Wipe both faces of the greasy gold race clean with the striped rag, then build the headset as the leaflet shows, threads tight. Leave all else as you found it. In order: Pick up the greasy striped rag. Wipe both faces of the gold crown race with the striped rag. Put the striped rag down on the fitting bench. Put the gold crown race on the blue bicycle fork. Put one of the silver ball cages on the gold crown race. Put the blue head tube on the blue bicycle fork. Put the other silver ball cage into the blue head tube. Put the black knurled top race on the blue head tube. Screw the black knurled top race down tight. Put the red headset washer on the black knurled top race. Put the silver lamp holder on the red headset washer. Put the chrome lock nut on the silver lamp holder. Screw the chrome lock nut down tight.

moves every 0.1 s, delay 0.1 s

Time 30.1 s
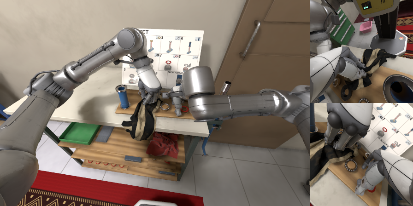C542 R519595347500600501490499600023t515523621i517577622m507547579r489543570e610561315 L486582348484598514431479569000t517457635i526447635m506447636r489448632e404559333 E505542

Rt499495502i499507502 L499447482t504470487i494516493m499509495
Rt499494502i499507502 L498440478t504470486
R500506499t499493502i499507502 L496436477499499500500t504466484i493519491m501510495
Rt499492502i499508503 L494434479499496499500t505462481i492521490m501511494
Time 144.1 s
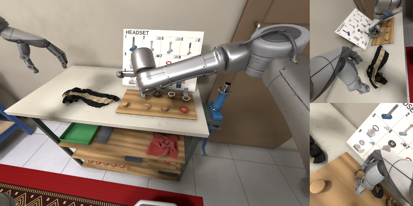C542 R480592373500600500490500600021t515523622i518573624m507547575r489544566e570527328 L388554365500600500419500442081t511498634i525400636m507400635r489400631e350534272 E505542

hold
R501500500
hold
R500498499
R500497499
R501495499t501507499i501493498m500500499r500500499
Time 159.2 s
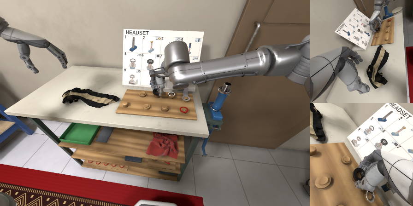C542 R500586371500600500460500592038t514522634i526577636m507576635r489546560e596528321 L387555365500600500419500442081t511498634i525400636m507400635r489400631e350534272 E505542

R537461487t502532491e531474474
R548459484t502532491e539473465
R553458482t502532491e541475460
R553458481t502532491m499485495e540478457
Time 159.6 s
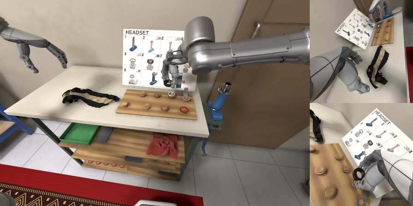C542 R515570366500600501460499592038t514522634i526577636m507576635r489546560e607518311 L387554365500600500419500442081t511498634i525400636m507400635r489400631e350534272 E505542

R554459480t502532491e537481455
R555462480t502532491e535485453
R557468480t502532491e533490452
R558476480t502532491e532496452
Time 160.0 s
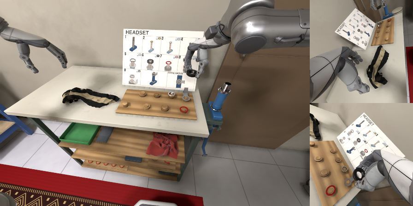C542 R540552358499600501460499592038t514522634i526577636m507576635r489546560e627510288 L387554365500600500419500442081t511498634i525400636m507400635r489400631e350534272 E505542

R557485480t502532491e529501453
R556492481t502532491e526505454
R548497484t502532491e520506461
R536499487t502532491
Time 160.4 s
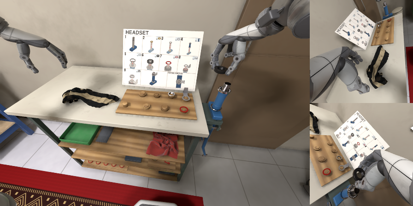C542 R559548352499600501460499592038t514522634i526577636m506576635r489546560e636511273 L387554365500600500419500442081t511498634i525400636m507400635r489400631e350534273 E505542

R522500492t502532491
R510501496t502532491
Rt502532491
Rt502532491
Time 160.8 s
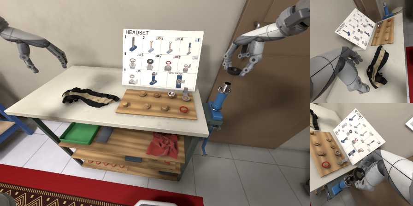C542 R567548349500600500460500592038t514522634i526577636m506576635r489546560e640513264 L387554365500600500419500442081t511498634i525400636m507400635r489400631e350534273 E505542

Rt502532491
R500506499t502532491
R499516498t502532491
R498524498t502532491
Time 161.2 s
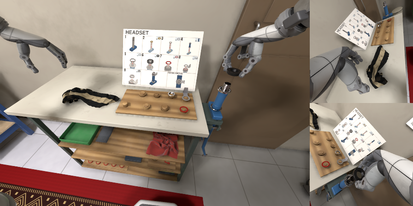C542 R567549349500600500460500592038t514522634i526577636m506576635r489547560e640513264 L387554365500600500419500442081t511498634i525400636m507400635r489400631e350534273 E505542

R499526498t502532491
R499522498t501532491
R500517499t501532491
R500510499t501532491
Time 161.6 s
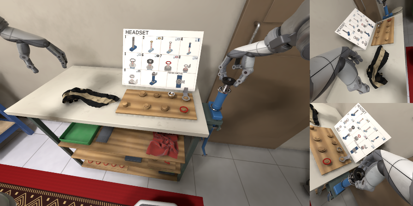C542 R566559349500600500460500592038t514522634i526577636m506576635r489546560e641516264 L387554365500600500419500442081t511498634i525400636m507400635r489400631e350534273 E505542

R500505499t501532491
Rt501532490m500486495
Rt501532490
Rt501532490
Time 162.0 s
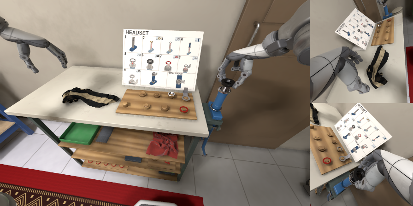C542 R566560349500600500460500592038t514521634i525576636m507575635r489546560e642517265 L387554365500600500419500442081t511498634i525400636m507400635r489400631e350534273 E505542

Rt501532491
R499501499t501532491
Rt501532491
R499501500t501532491
R500501500t501532491
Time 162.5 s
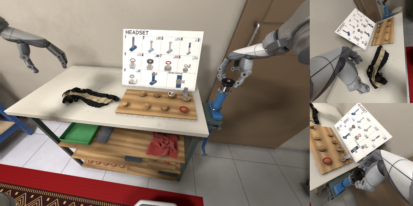C542 R566560349500600500460500592038t514521634i525576636m507575635r489546560e641516265 L387554365500600500419500442081t511498634i525400636m507400635r489400631e350534273 E505542

R501501500t501532491
R501502499t501533491m500487496
Rt501533491
R501501498t501533491
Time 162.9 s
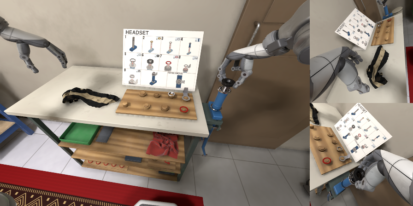C542 R566560349500600500460500592038t514521634i526576636m507575635r489547560e642517265 L387554365500600500419500442081t511498634i525400636m507400635r489400631e350534273 E505542

R500501497t501533491
Rt501533490
R499501498t501532490
R498501498t501532490m499486495
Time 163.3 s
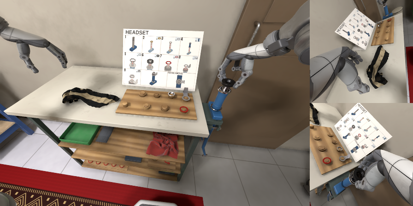C542 R566560349500600500460500592038t514522634i526577636m507576635r489546560e642517264 L387554365500600500419500442081t511498634i525400636m507400635r489400631e350534272 E505542

R498502499t501532490
Rt501532490
R500501499t501532491
R500502499t501532491
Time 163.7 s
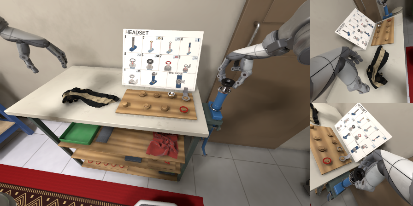C542 R566560349500600500460500592038t514522634i525576636m507575635r489547560e642517265 L387554365500600500419500442081t511498634i525400636m507400635r489400631e350534273 E505542

R500503499t501532491
Rt501533491
R500503499t501533491
Rt501532491
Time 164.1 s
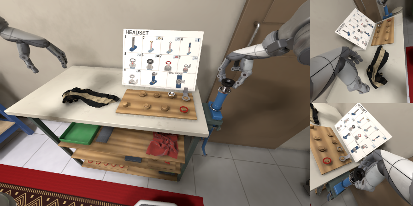C542 R566560349500600500460500592038t514521634i525576636m507575635r489546560e642517265 L387554365500600500419500442081t511498634i525400636m507400635r489400631e350534273 E505542

Rt500533490m500487496
Rt500533490
R499502499t500533490
R498501499t500533490
R498501500t500533491
R499501501t500532491
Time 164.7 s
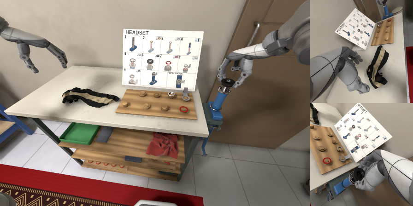C542 R566560349500600500460500592038t514521634i525576636m507575635r489546560e642517265 L387554365500600500419500442081t511498634i525400636m507400635r489400631e350534273 E505542

R500501501t500533491
R501502501t500533490
R502502500t500533490
R503501498t500533490
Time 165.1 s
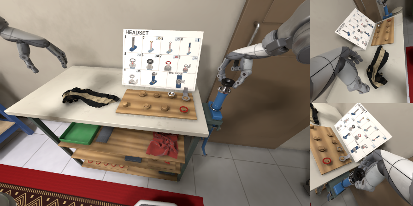C542 R566560349500600500460500592038t514521634i525576636m507575635r489546560e642517265 L387554365500600500419500442081t511498634i525400636m507400635r489400631e350534273 E505542

R502501497t500533490
R500500496t500533490
R498500496t500532490
R497500497t500532490i498483495
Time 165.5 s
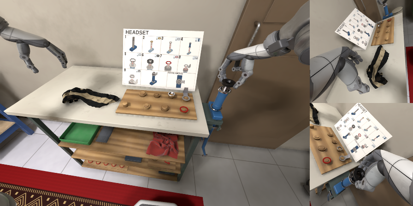C542 R567560349500600500460500592038t514522634i526577636m507576636r489546560e642517264 L387554365500600500419500442081t511498634i525400636m507400635r489400631e350534272 E505542

R496500498t500531491m500485495
R496500499t500531491
R497500500t500532491
R499500499t500532490
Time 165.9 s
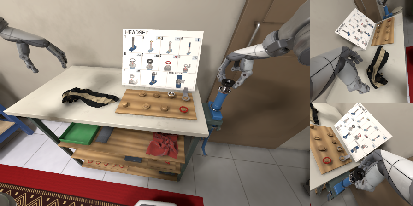C542 R566560349500600500460500592038t514522634i525577636m507576635r489546560e641517265 L387554365500600500419500442081t511498634i525400636m507400635r489400631e350534272 E505542

Rt500532491
R499502499t500532490m499486495
Rt500532490
Rt500533491i498484496
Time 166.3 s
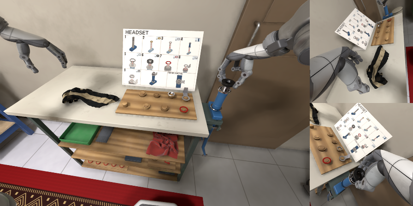C542 R566560349500600500460500592038t514521634i526576635m507576635r489546560e642517265 L387554365500600500419500442081t511498634i525400636m507400635r489400631e350534272 E505542

Rt500533491
Rt500533491
Rt500533490
R499503498t500533490m500487496
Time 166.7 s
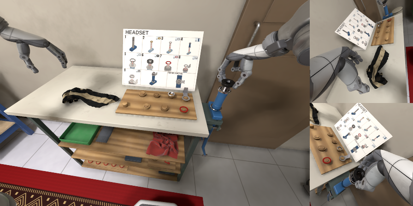C542 R566560349500600500460500592038t514521634i526576635m507575635r489546560e642517265 L387554365500600500419500442081t511498634i525400636m507400635r489400631e350534273 E505542

R499505498t500533490
R499508499t500533491
R499510499t500532490
R499509498t500533490
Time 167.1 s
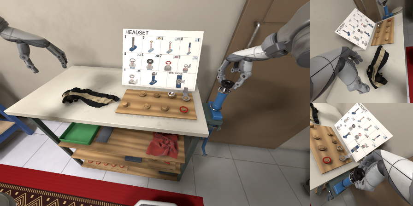C542 R566562349500600500460500592038t514521634i526576636m507576635r489546560e642517265 L387554365500600500419500442081t511498634i525400636m507400635r489400631e350534273 E505542

R499508498t500533490e499498501
R499505499500512500500t500532490
R499503499500534500500t500532490
R499503498500551500500t500532490
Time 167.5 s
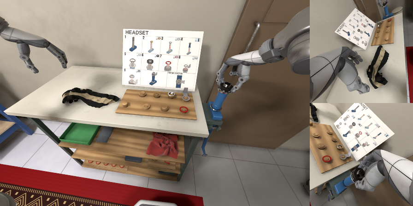C542 R566564349500600500465500594038t514522634i526577636m507576636r489546560e642517265 L387554365500600500419500442081t511498634i525400636m507400635r489400631e350534272 E505542

R498502499500558500500t500532490
R498502499500559500500t499532490e470484548
R498502499500559500500t499532490
R498502499500560499500t500532490e457476547
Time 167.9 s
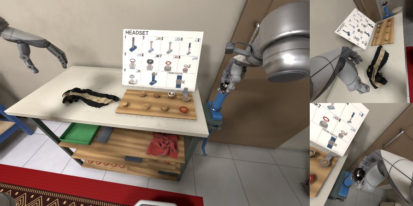C542 R567565349499600500539501592038t514522634i526577636m507576636r489546560e634514278 L387554365499600500419500442081t511498634i525400636m507400635r489400631e350534273 E505542

R498503500499559499500t499532490e449462538
R498502500499559499500t499532490e441447526
R499502500499559499500t499532490e435442516
R499502500499560499500t499532490m499485495e430445511
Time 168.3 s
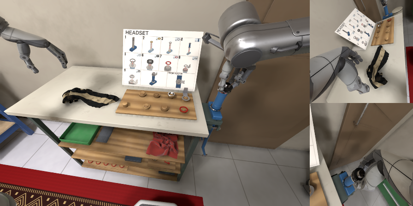C542 R567565349499600500597501524038t514522634i526577636m507576635r489546560e610494293 L387554365499600500419500442081t511498634i525400636m507400635r489400631e350534273 E505542

R500502500499560499500t499532491e427452508
R500503499499559499500t499531491i498482495e413453504
R500503499500557500500t499531491e400460502
R501501501501552500500t499531491e405477505
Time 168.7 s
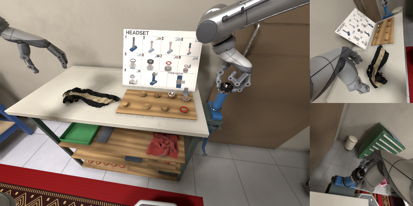C542 R567565348500600499589499454038t514522634i526577635m507576635r489546560e587479294 L387554365500600500419500442081t511498634i525400636m507400635r489400631e350534273 E505542

R501500502501534500500t499532491i498483496m500486496e440494507
Rt499532491
Rt499531491m500485495
Rt499531491
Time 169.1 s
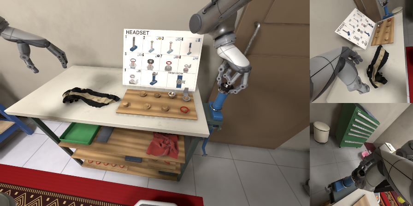C542 R567565348499600499556500417038t514522634i526577636m507576636r489546560e563473295 L388554365500600500419500442081t511498634i525400636m507400635r489400631e350534273 E505542

Rt499531491
Rt499531491
Rt499519496i498489498m500491498
R501502501501500500500t500503500i500498500m500498500
R501502501501492499500t500499500i500501500m500501500e504499499
R502503500501473499500e524497493
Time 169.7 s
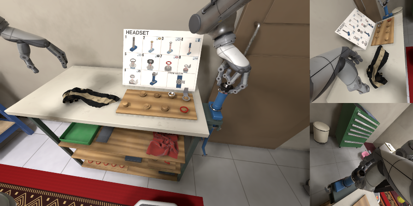C542 R566565348500600499556500417040t514522634i526578636m507577636r489546560e562473295 L388554365500600500419500442081t511498634i525400636m507400635r489400631e350534273 E505542

R502502500501457500500t500499500i500500499
R502501499501449501500i500500499m500500499e530491480
R501500498501447500500t499497500i500504500m500503500e539495479
R501501498501447500500t499496499i500505500m500506499r500498504e556505482
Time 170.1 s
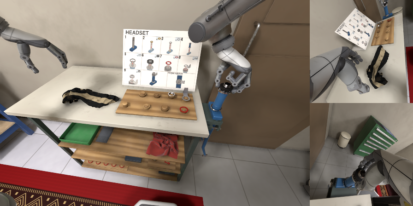C542 R567565349500600500589500455044t513519634i526579635m507579636r489546560e571470290 L387554365500600500419500442081t511498634i525400636m507400635r489400631e350534272 E505542

R502501499500447500500r500497507e568517484
R502501500500448501500t500499500m500502499r500498508
R502501500501448501500t500502501r500499506e567527480
R501501499501448501500m500499500r500500504
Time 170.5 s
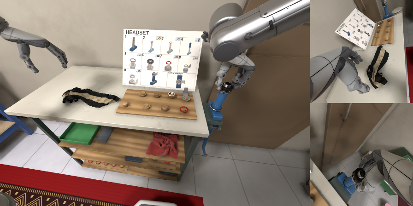C542 R567565349500600499596500528052t513516633i526584635m507585635r489544566e596474283 L387554365500600500419500442081t511498634i525400636m507400635r489400631e350534273 E505542

R502501499501448501500r500500503
R502501499500447500500
R503501499500447500500
R503502499500447501500e541532467
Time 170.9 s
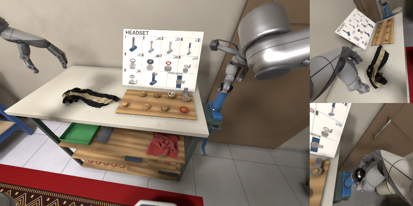C542 R566565349501600500543500590050t513518634i526584635m507584635r489544571e624490269 L387554365500600500419500442081t511498634i525400636m507400635r489400631e350534273 E505542

R503502500500448502500
R502501500500449501500
R502501500501456501500
R502500501501474502500e505504493
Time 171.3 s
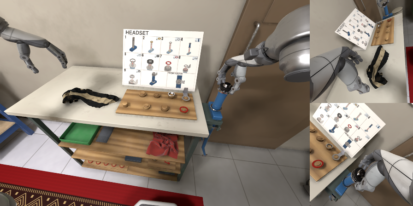C542 R566565349502600500471500596050t513518634i526584635m507584635r489544571e634499260 L387554365500600500419500442081t511498634i525400636m507400635r489400631e350534273 E505542

hold
R501501499500499501500
R501501499
hold
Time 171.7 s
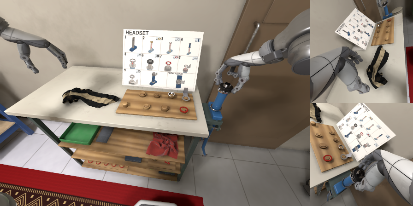C542 R567565349500600501457499590050t513518634i526584635m507584635r489544571e635499259 L387554365500600500419500442081t511498634i525400636m507400635r489400631e350534273 E505542

R500501499t500503500i499498500m500498500
R500501498500501500500t501505500i499495500m500495500
R500501497500503500500
R500501498500507500500t500500499i500496500m500495500
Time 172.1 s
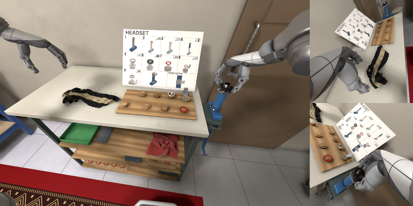C542 R567565349500600501458499591045t513520634i525581635m507581635r489544571e635499259 L387554365500600500419500442081t511498634i525400636m507400635r489400631e350534273 E505542

R500501498500516500500i500496500m500495500
R500502498499532500500i500501500e494498513
R501501498499547500500t500502500i500499500m499500500
R501501498500555500500t501514498i499494499m499494498r500500498
